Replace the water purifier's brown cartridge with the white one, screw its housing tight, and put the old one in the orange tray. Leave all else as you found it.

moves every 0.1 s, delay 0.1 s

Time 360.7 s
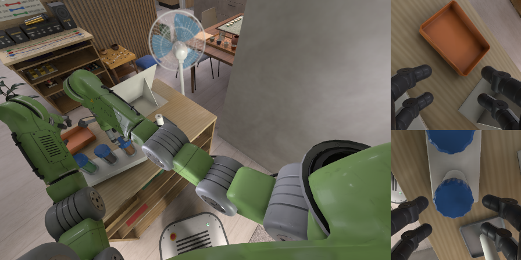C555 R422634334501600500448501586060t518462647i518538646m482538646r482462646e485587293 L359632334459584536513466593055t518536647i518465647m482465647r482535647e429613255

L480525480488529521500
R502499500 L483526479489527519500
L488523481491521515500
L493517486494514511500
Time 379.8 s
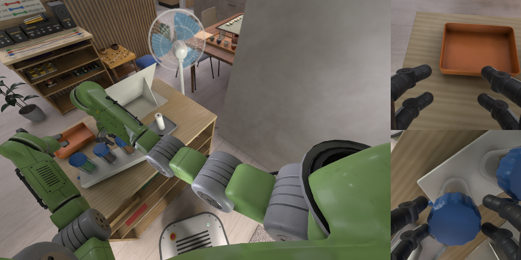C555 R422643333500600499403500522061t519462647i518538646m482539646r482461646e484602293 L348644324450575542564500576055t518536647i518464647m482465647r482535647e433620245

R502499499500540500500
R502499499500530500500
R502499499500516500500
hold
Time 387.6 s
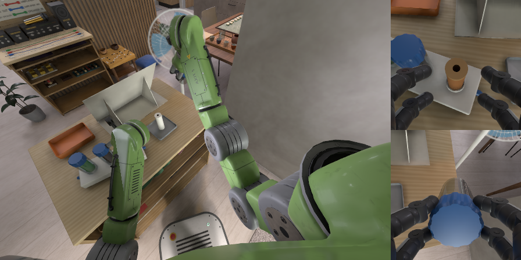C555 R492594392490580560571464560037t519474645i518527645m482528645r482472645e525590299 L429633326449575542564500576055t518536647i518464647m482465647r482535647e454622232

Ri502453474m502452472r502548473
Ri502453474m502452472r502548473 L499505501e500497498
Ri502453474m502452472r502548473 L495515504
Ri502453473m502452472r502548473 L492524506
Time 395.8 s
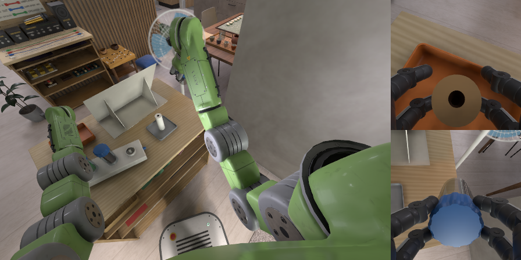C555 R492595392490580560571464560037t519474645i518527645m482528645r482472645e526591298 L330663357440577521534501594054t518535647i518465647m482475644r482525644e413607281

Ri503453474m503451472r503548473 Lm500498500r500503500
Ri503453474m503451472r503548473 Lm500496501r500504501
Ri503453473m503451471r503548473 Lm500493502r500507502
Ri503453473m503451471r503548473 Lm500492502r500508502
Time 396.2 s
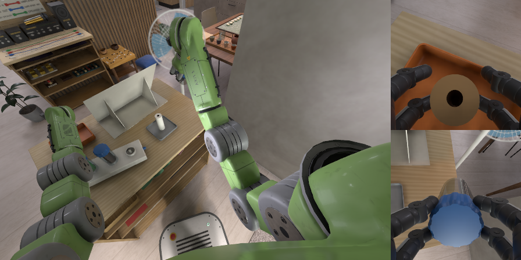C555 R492595392490580560571464560037t519474645i518527645m482528645r482472645e525591298 L330663357440577521534501594054t518535647i518465647m482471645r482529645e413606281

Ri503453473m503451471r503548473 Lm500493502
Ri503453474m503451471r503548473 L506493498m500496501
Ri503453474m503451471r503548473 L513484495
Ri503453473m503451471r503548473 L520475493
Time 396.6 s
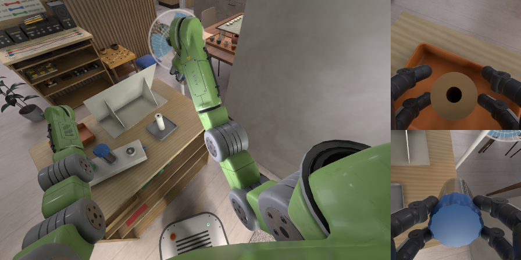C555 R492596392490580559571464560037t519474645i518527645m482528645r482472645e526591298 L334659356440577521534501594054t518535647i518465647m482465647r482535646e415608279

Ri503453473m503451471r503548473 L525469490
Ri503453474m503451471r503548473 L530469488499502499500
Ri503453474m503451471r503548473 L534473485498505498500
Ri503453474m503451471r503548473 L538477482498508498500
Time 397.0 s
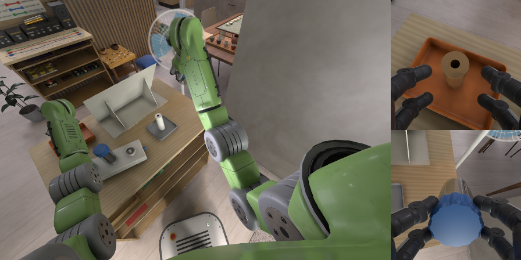C555 R492595392490580559571464560037t519474645i518527645m482528645r482472645e525591298 L345648351442578523538501592054t518536647i518465647m482465647r482535646e422612272

Ri503453473m503451471r503548473 L541479479498510498500
Ri503453473m503451471r503548473 L544481480498511497500
Ri503453474m503451471r503548473 L547484483498512497500
Ri503453474m503451471r503548473 L549487488498513497500
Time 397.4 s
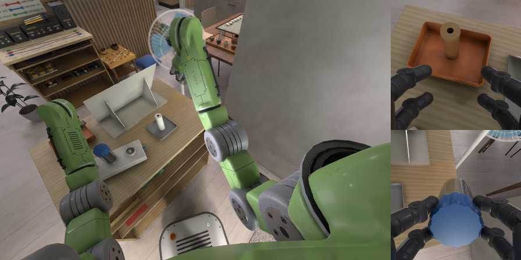C555 R492595392490580559571464560037t519474645i518527645m482528645r482472645e525591299 L364640344448580531553502585054t518536647i518465647m482465647r482535646e432617261

Ri503453474m503451471r503548473 L550489493498513497500
Ri503453474m503451471r503548473 L551492498499513498500
Ri503453474m503451471r503548473 L551494501499513498500
Ri503453474m503451471r503548473 L551495503500512498500
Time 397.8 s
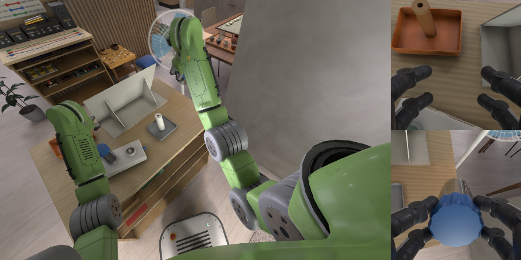C555 R492596392490580559571464560037t519474645i518527645m482528645r482472645e525591299 L385637342457582539569501573054t518536647i518465647m482465647r482535646e440618254

Ri503453474m503451471r503548473 L551496505500512498500
Ri503453474m503451471r503548473 L552497507500513499500
Ri503453474m503451471r503548473 L552497508501513499500
Ri503453474m503451471r503548473 L551499509501513499500
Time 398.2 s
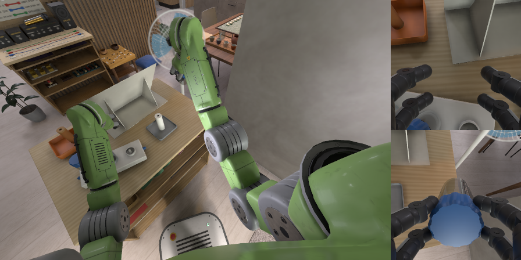C555 R492595392490580560571464560037t519474645i518527645m482528645r482472645e525591299 L408635346466582547581500559054t518536647i518465647m482465647r482535646e446620250

Ri503453474m503451471r503548473 L550500511501513500500
Ri503453474m503451471r503548473 L549501514502513500500
Ri503453473m503451471r503548473 L548503517503513500500
Ri503453473m503451471r503548473 L545506521503513500500
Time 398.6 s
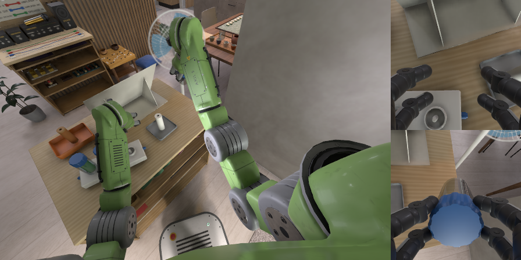C555 R492595392490580560571464560037t519474645i518527645m482528645r482472645e525591299 L432636353477580555592499540054t518536647i518465647m482465647r482535646e451621249

Ri503453474m503451471r503548473 L543508524503513501500
Ri503453474m503451471r503548473 L541510526504513501500
Ri503453474m503451471r503548473 L538510528504512501500
Ri503453473m503451471r503548473 L530510525504510501500
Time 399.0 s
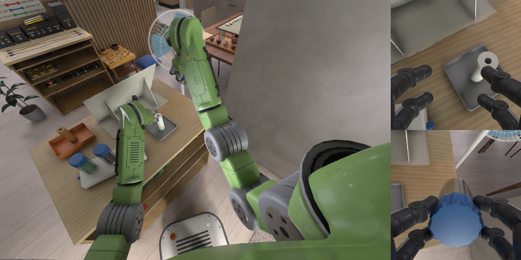C555 R492596392490580560571464560037t519474645i518527645m482528645r482472645e525591299 L448640364484577561597500525055t518536647i518465647m482465647r482535646e454623254

Ri503453473m503451471r503548473 L522507519503508501500
Ri503453474m503451471r503548473 L513505511502505500500
Ri503453474m503451471r503548473
Ri503453473m503451471r503548473 L500499500
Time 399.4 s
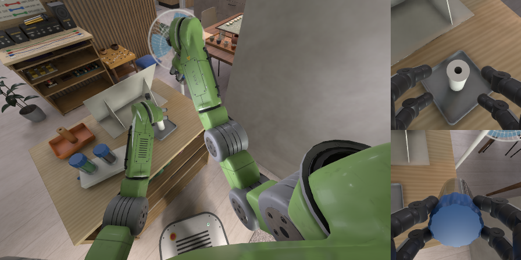C555 R492596392490580560571464560037t519474645i518527645m482528645r482472645e525591298 L454643370489576564598500517055t518536647i518465647m482465647r482535646e455623257

Ri503453473m503451471r503548473
Ri503453473m503451471r503548473 L500499499
Ri503453474m503451471r503548473 L500505501
Ri503453474m503451471r503548473 L500515504
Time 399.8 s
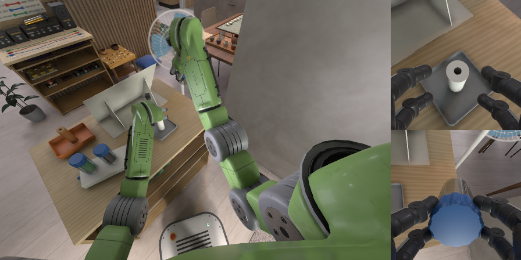C555 R492595392490580560571464560037t519474645i518527645m482528645r482472645e525591299 L454643370489575565598500517055t518536647i518465647m482465647r482535646e455623257

Ri503453474m503451471r503548473 L500524508501500500500
Ri503453474m503451471r503548473 L499529510
Ri503453474m503451471r503548473 L498528513
Ri503453474m503451471r503548473 L497523514
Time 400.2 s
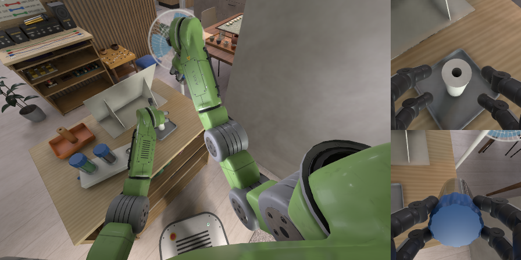C555 R492595392490580560571464560037t519474645i518527645m482528645r482472645e525591299 L454655375489575565598500517055t518536647i518465647m482465647r482535646e455626259

Ri503453474m503451471r503548473 L498519514
Ri503453474m503451471r503548473 L498515513
Ri503453474m503451471r503548473 L498510509
Ri503453474m503451471r503548473
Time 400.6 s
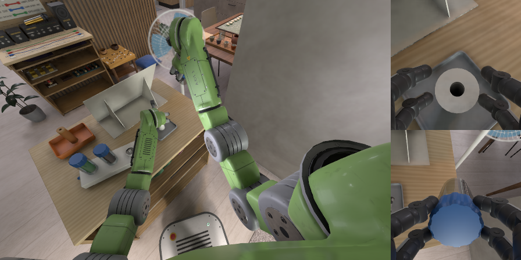C555 R492596392490580560571464560037t519474645i518527645m482528645r482472645e525591298 L453662381489575565598500517055t518536647i518465647m482465647r482535646e455626263

Ri503453474m503451471r503548473
Ri503453474m503451471r503548473
Ri503453474m503451471r503548473
Ri503453474m503451471r503548473 Lt500494500i500506500m500506500r500495500
Ri503453474m503451471r503548473 Lt500489500i500511500m500511500r500489500
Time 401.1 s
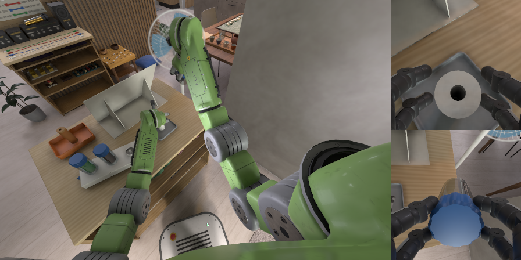C555 R492595392490580560571464560037t519474645i518527645m482528645r482472645e525591299 L453662381489575565598499517054t518535647i518465647m482465647r482535646e455627263

Ri503453474m503451471r503548473 Lt500488500i500512500m500512500r500488500
Ri503453474m503451471r503548473 Lt500496499i500506499m500505499r500495499
Ri503453474m503451471r503548473 Lt500485495i500522492m500522492r500479493
Ri504453474m503451471r503548473 Lt500473488i500537481m500539481r500462482
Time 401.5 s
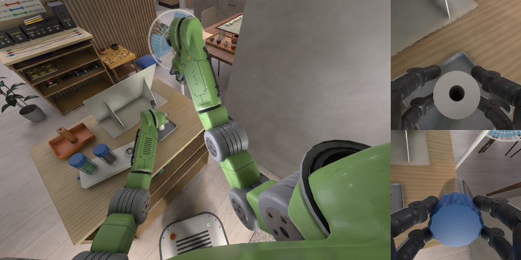C555 R492596392490580560571464560037t519474645i518527645m482528645r482472645e525591298 L453662381489575565598499517031t518524646i518477646m482475646r482525646e455627263

Ri504453474m503451471r503548473 Lt500467482i500543472m500549470r500452470
Ri504453474m503451471r504548473 Lt500483490i500524485m500544474r500455474
Ri504453474m503451471r504548473 L500494499t500492496i500512494m500536482r500463482
Ri504453474m503451471r504548473 L500485499t500498500i500504500m500528489r500471489
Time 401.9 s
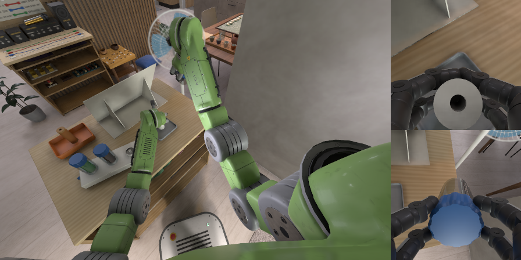C555 R492596392490580560571464560037t519474645i518527645m482528645r482472645e525591298 L453662381489575565598500517000t518508640i518498638m482478645r482524645e455626263

Ri504453474m503451471r504548473 L500477499t500504502i500496503m500519494r500481494
Ri504453474m503451471r504548473 L501472499t500509504i500488506m500509498r500490498
Ri504453474m503451471r504548473 L501472499t500511503i500484506m500504499r500495499
Ri504453474m503451471r504548473 L500478499t500508504i500485506m500502501r500496501
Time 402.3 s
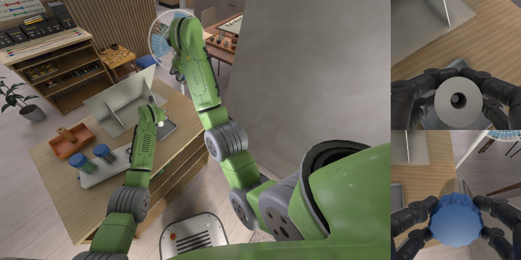C555 R492595392490580560571464560037t519474645i518527645m482528645r482472645e525591298 L453651381489575565598499517013t518517645i518488644m482476646r482525646e455623265

Ri504453474m503451471r504548473 L500486499t500504502i500491503m500503501r500495500
Ri504453474m504451471r504548473 Lm500504500r500494500
Ri504453474m504451471r504548473 L500498499m500506499r500493499
Ri504453474m504451471r504548473
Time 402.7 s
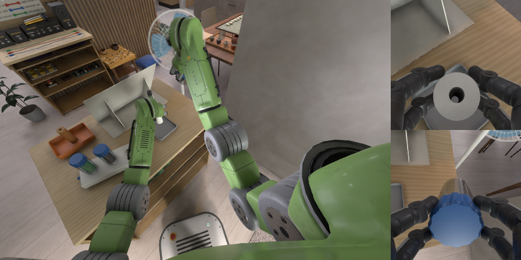C555 R492596392490580559571464560037t519474645i518527645m482528645r482472645e525591298 L453647381489575565598499517026t518521647i518479646m482475648r482525648e455622266

Ri504453474m504451471r504548473 L500499499m500507499r500493498
Rt498532487i504453474m504451471r504548473 Lm500508498r500492498
Ri504453474m504451471r504548473 L497498494500498500500m500509498
Ri504453474m504451471r504548473 L491496485499494500500r500491498
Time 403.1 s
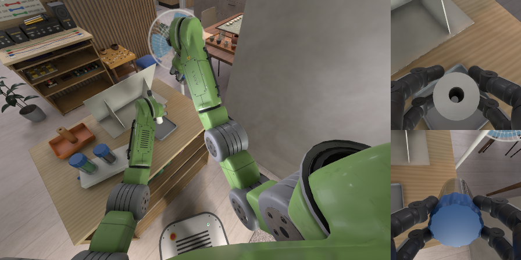C555 R492596392490580559571464560037t519473646i518527645m482528645r482472645e525591298 L452647380488575565598499518026t518521647i518479646m482475648r482524648e455622265

Rt499532486i504453474m504451471r504548473 L483494475498490499500m500510497r500491497
Ri504453474m504451471r504548473 L477492466497486499500m500511497r500490497
Ri504453474m504451471r504548473 L474491461496483499500r500489497
Ri504453474m504451471r504548473 L472491459497482499500m500511497
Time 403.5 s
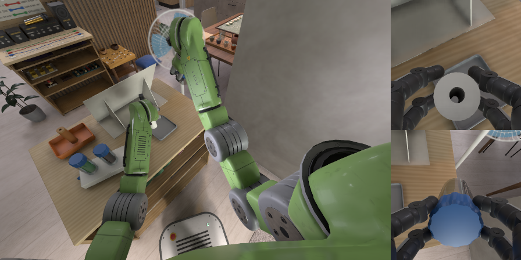C555 R492595392490580559571464560037t519473646i518527645m482528645r482472645e525591299 L441644365476578558592499540026t518521647i518479646m482476647r482524647e454623258

Ri504453474m504451471r504548473 L472491459498482500500m500512497r500488496
Ri504453474m504451471r504548473 L472492459498482500500
Ri504453474m504452471r504548473 L472492460498482500500m500513496r500487496
Ri504453474m504452471r504548473 L473493461499482501500m500514496
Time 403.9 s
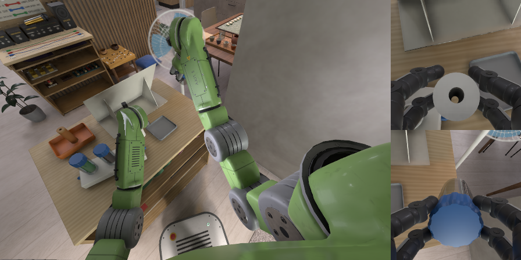C555 R492596392490580559571464560037t519473646i518527645m482528645r482472645e525591299 L430641349464579550580499560026t518521647i518479646m482476647r482524647e453624248

Ri504453474m504452471r504548473 L476496464500483502500r500487496
Ri504453474m504452471r504548473 L480500469500486502500m500515496r500486496
Ri504453474m504452471r504548473 L485505477500490501500m500515495
Ri504453474m504452471r504548473 L490511485499493501500m500516495r500485495
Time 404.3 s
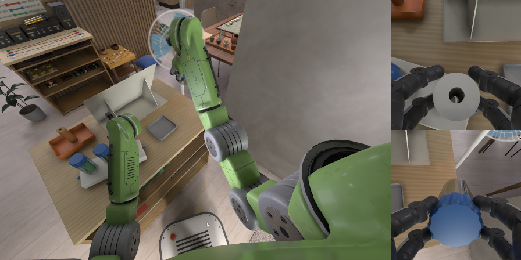C555 R492595393490580560571464560037t519473646i518526645m482528645r482472645e525591299 L421641336454578543567499574026t518521647i518479646m482476647r482524647e452625240

Ri504453474m504452472r504548473 L494512492499496501500
Ri504453474m504452472r504548473 L498506496m500516495r500484495
Ri504453474m504452471r504548473 Lm500517495
Ri504453474m504452471r504548473 Lr500483494
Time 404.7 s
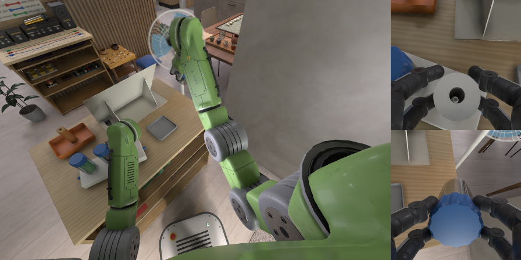C555 R492596393490580560571464560037t519473646i518526645m482528645r482472645e525591299 L419644334452578540564500576026t518521647i518479646m482476647r482524647e452626238

Ri504453474m504452472r504548473 Lm500518494
Ri504453474m504452472r504548473 L501502499r500482494
Ri504453474m504452472r504548473 L501506500m500519494
Ri504453474m504452472r504548473 L500509500501499499500r500481494
Ri504453474m504452472r504548473 L500509499m500520493
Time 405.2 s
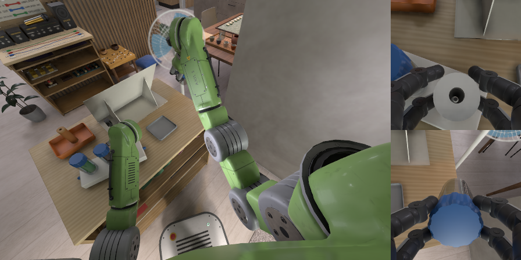C555 R492596393490580560571464560037t519473646i518526645m482528645r482472645e525591299 L420647334452578540564500577026t518521647i518479646m482476647r482524647e452627238

Ri504453474m504452472r504548473 L500508499500500500500r500481493
Ri504453474m504452472r504548473 L501509499r500480493
Ri504453474m504452472r504548473 L501511499m500521493
Ri504453474m504452472r504548473 L500512499r500479493
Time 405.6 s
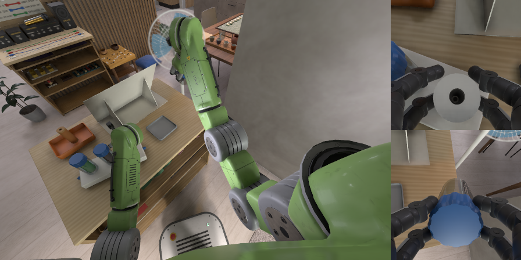C555 R492595393490580560571464560037t519473646i518526645m482528645r482472645e525591299 L420652334452578540564500577026t518521647i518479646m482476647r482524647e452629237

Ri504453474m504452472r504548473 L500510498
Ri504453474m504452472r504548473 Lm500522492
Ri504453474m504452472r504548473 Lr500478492
Ri504453474m504452472r504548473 L501501499m500523492
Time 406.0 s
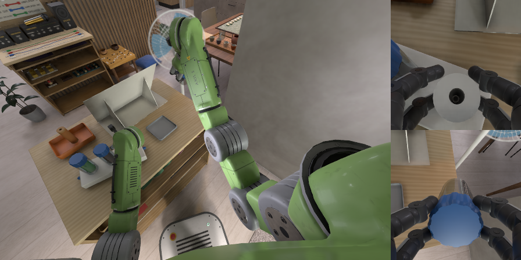C555 R492596393490580560571464560037t519473646i518526645m482528645r482472645e525591299 L420654334452578540564500577026t518521647i518479646m482476647r482524647e452630236

Ri504453474m504452472r504548473 Lr500477492
Ri504453474m504452472r504548473 Lt500506500i500494500m500518493r500483493
Ri504453474m504452472r504548473 Lt500511500i500489500m500511494r500489494
Ri504453474m504452472r504548473 Lt500513500i500487500m500506495r500494495
Ri504453474m504452472r504548473 Lm500504496r500496496
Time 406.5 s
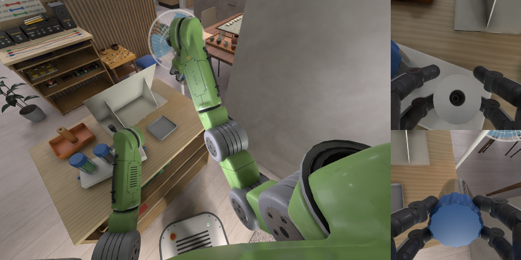C555 R492596393490580560571464560037t519473646i518526645m482528645r482472645e525591299 L420654334452578540564500577046t518531647i518470647m482476645r482525645e452630236

Ri504453474m504452472r504548473 Lm500502498r500498498
Ri504453474m504452472r504548473 Lm500500499r500500499
Ri504453474m504452472r504548473 Lm500498500r500501500
Ri504453474m504452472r504548473 Li500499500m500496501r500503501
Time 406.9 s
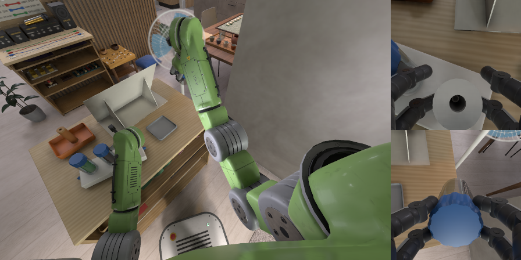C555 R492595393490580560571464560037t519473646i518526645m482528645r482472645e525591299 L420654334452578540564500577054t518535647i518465646m482475644r482526644e452630236

Ri504453474m504452472r504548473 Lm500494502r500505502
Ri504453474m504452472r504548473 Lm500492502r500507502
Ri504453474m504452472r504548473 Lm500493502r500507502
Ri504453474m504452472r504548473
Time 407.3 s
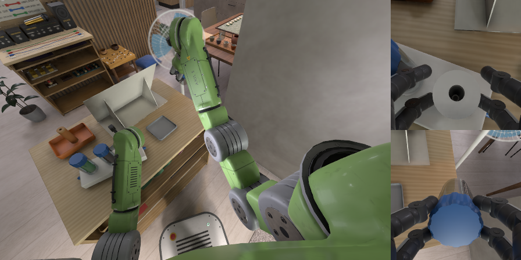C555 R492596393490580560571464560037t519473646i518526645m482528645r482472645e525591299 L420654334452578540564500577054t518535647i518465646m482467646r482533646e452630236

Ri504453474m504452472r504548473
Ri504453474m504452472r504548473
Ri504453474m504452472r504548473 Lr500501500
Ri504453474m504452472r504548473 L500498499
R496500495499499500500i504453474m504452472r504548473 L503494496
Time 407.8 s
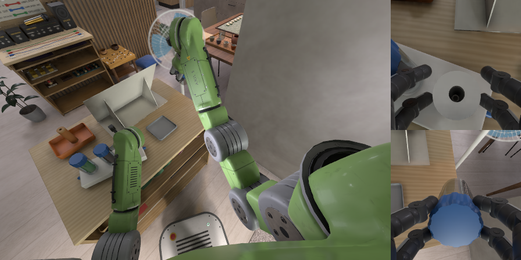C555 R492595393490580560571464560037t519473646i518526645m482528645r482472645e525591299 L420654334452578540564500577054t518535647i518465646m482465647r482535647e452630236

R486502487497497498500i504453474m504452472r504548473 L510485491
R476504478494496496500i504453474m504452472r504548473 L515473488
R467505471492494494500i504454474m504452472r504548473 L516463486
R462506467491493494500i504453474m504452472r504548473 L511457493
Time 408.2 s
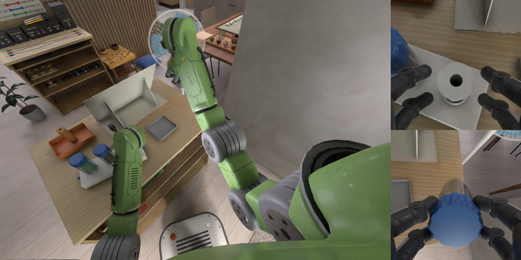C555 R482598384491585552565466567037t519473646i518526645m482528645r482472645e520588297 L425643330452578541564500577055t518535647i518464646m482465647r482536647e453626234

R460506466490493494500i504453474m504452472r504548473 L497455508
R461507467490492495500i504453474m504452472r504548473 L483458516
R461508467490492495500i504454474m504452472r504548473 L471463515
R461508466490492495500i504454474m504452472r504548473 L462471505
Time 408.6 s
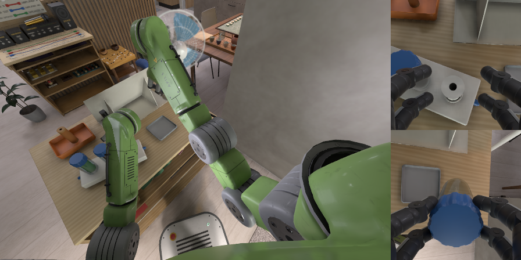C555 R467601372493591540556470577037t519473646i518526645m482528645r482472645e512582294 L421627334452578540564500577055t518535647i518464646m482465647r482536647e452618245

R460506465490492496500i504453474m504452472r504548473 L456480492
R461506465490492496500i504453474m504452472r504548473 L454488481
R461506465490492496500i504453474m504452472r504548473 L454494475
R462507466490492497500i504454474m504452472r504548473 L455498473
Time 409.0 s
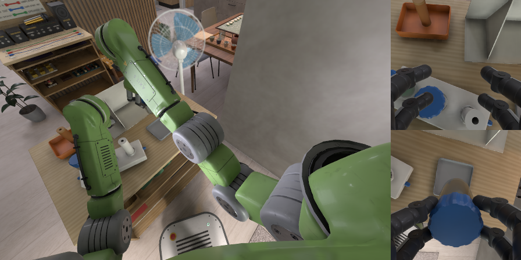C555 R449605356496597525544479587037t519473646i518526645m482528645r482472645e502574292 L401620330452578540564500577055t518535647i518464646m482465647r482536647e447617244

R462507467490492498500i504454474m504452472r504548473 L456500473
R463508468489492498500i504453474m504452472r504548473 L457501472
R464508469490492499500i504453474m504452472r504548473 L457501472
R468509472492492499500i504453474m504452472r504548473 L459504470
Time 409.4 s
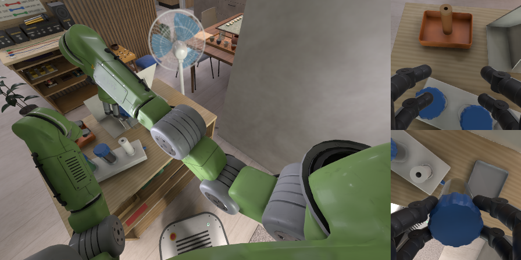C555 R432608342499600509532492594037t519473646i518526645m482528645r482472645e491568292 L382620319453578541564499577055t518535647i518464646m482465647r482536647e443618240

R474509477493494500500i504454474m504452472r504548473 L461507467
R483513484495496500500i504453474m504452472r504548473 L467513464
R493521492497498501500i504453474m504452472r504548473 L476521462
R499530497i504453474m504452472r504548473 L486527462
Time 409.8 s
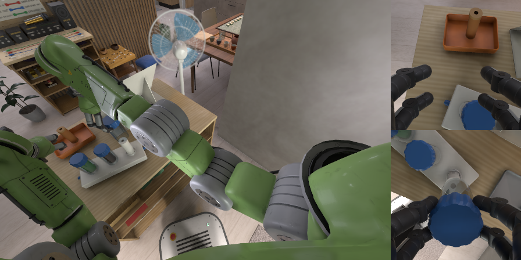C555 R422614333501600500525500597037t519473646i518526645m482528645r482472645e486569292 L365626304453578541564499577055t518535647i518464646m482465647r482536647e442622235

R501536499i504454474m504452472r504548473 L497531464
R502539500i504454474m504452472r504548473 L504531469
R502499499500500500500i504453474m504452472r504548473 L501499499500500500500
Ri504453474m504452472r504548473
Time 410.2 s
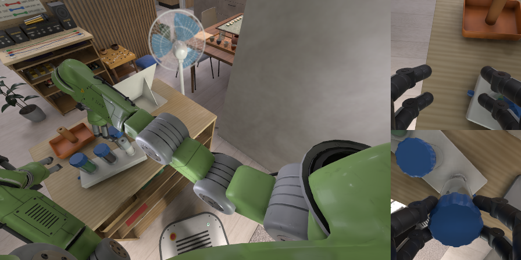C555 R422629333501600498524501597037t519473646i518527645m482528645r482472645e485577292 L363638291452578540564499577055t518535647i518464646m482465647r482536647e447626229

Ri504453474m504452472r504548473
Ri504454474m504452472r504548473
Ri504454474m504452472r504548473
Ri504453474m504452472r504548473
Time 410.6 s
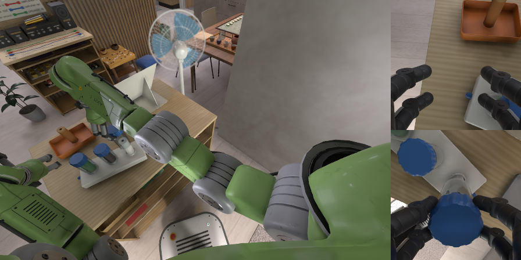C555 R422624333500600499524501597037t519473646i518527645m482528645r482472645e486575292 L363634294452578541564499577055t518535647i518464646m482465647r482536647e446625230

R502506499i504453474m504452472r504548473
R502518499i504453474m504452472r504548473
R502528500i504454474m504452472r504548473
R502531500501500501500i504454474m504452472r504548473e501528499 Le499499501
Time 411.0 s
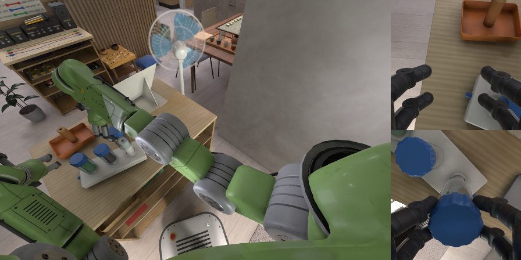C555 R422629333500600499524501597037t519473646i518526645m482528645r482472645e486580292 L363634294452578541564499577055t518535647i518464646m482465647r482536647e446625230

R502526499i504453474m504452472r504548473
R502518499i504453474m504452472r504548473
R502510499i504454474m504452472r504548473
R502509499i504454474m504452472r504548473
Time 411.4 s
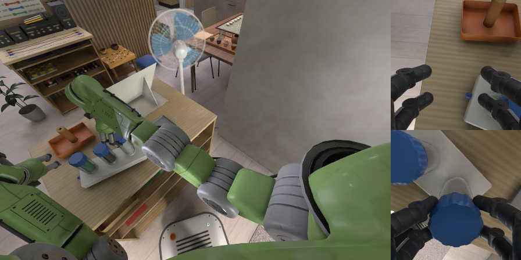C555 R422640333500600500524501597037t519473646i518527645m482528645r482472645e487587291 L363633294452578541564499577055t518535647i518464646m482465647r482536647e446624230

R501508499i504453474m504452472r504548473
R501507499i504453474m504452472r504548473
R501505499i504454474m504452472r504548473
R502502499i504453474m504452472r504548473
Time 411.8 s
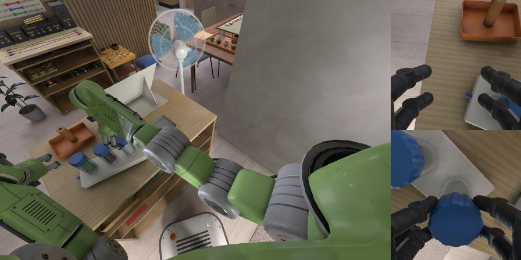C555 R422643333499600500524500597037t519474646i518527645m482528645r482472645e487589291 L363633294452578541564499577055t518535647i518464646m482465647r482536647e446624230

Ri504453474m504452472r504548473
Ri504453474m504452472r504548473
Ri504453474m504452472r504548473
R502500498500508499500i504453474m504452472r504548473
R502500498500522499500i504453474m504452472r504548473
